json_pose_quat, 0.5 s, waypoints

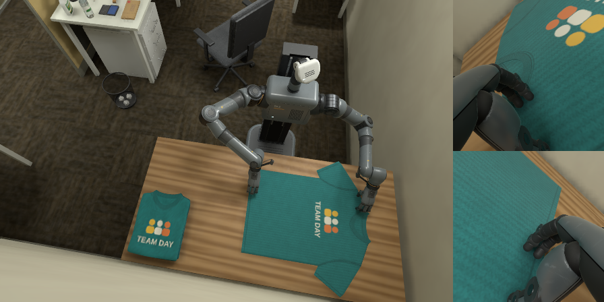R 514 -122 18, 0 0 -100, 100 0 0, 62, tips 17 7 124, 27 86 125, 6 86 125, -16 87 121. L 514 489 17, 1 -1 -100, -100 1 -1, 62, tips 17 -7 124, 27 -86 125, 6 -86 124, -16 -87 121. Base. Camera 1008 -208 1557, -41 -7 -91, -16 99 0
{"right": {"position": [0.514, -0.122, 0.018], "rotation": [0.000, 0.706, 0.708, 0.000], "gripper": 0.062, "thumb": [0.017, 0.007, 0.124], "index": [0.027, 0.086, 0.125], "middle": [0.006, 0.086, 0.125], "ring": [-0.016, 0.087, 0.121]}, "left": {"position": [0.514, 0.489, 0.017], "rotation": [0.001, -0.703, 0.711, -0.005], "gripper": 0.062, "thumb": [0.017, -0.007, 0.124], "index": [0.027, -0.086, 0.125], "middle": [0.006, -0.086, 0.124], "ring": [-0.016, -0.087, 0.121]}, "base": [0.000, 0.000, 0.000]}

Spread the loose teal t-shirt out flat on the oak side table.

{"right": {"position": [0.515, -0.122, 0.015], "gripper": 0.053, "thumb": [0.017, 0.012, 0.124], "index": [0.027, 0.082, 0.125], "middle": [0.006, 0.081, 0.124], "ring": [-0.016, 0.082, 0.121]}, "left": {"position": [0.513, 0.489, 0.013], "rotation": [0.000, -0.707, 0.707, 0.000], "gripper": 0.053, "thumb": [0.017, -0.012, 0.124], "index": [0.027, -0.082, 0.125], "middle": [0.006, -0.081, 0.125], "ring": [-0.016, -0.082, 0.121]}}
